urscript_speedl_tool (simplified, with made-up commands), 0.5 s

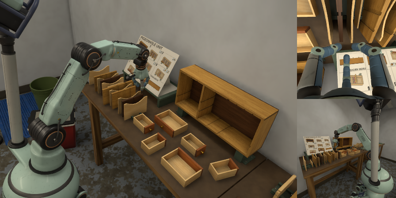R -1 763 1237, 6 98 21, -13 -20 97, 29, tips 0 -22 147, 20 12 146, -19 11 146. Base. Camera 943, 3 57 82, 100 -6 0

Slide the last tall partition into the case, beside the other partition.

speedl(in_tool([0.206, 0.160, 0.029, 0.25, 0.20, -0.72]), a=5)
rq_move(202)
set_thumb([0.000, 0.000, 0.000])
set_index([0.000, 0.000, 0.000])
set_middle([0.000, 0.000, 0.000])
set_base([0.000, 0.000, 0.000])
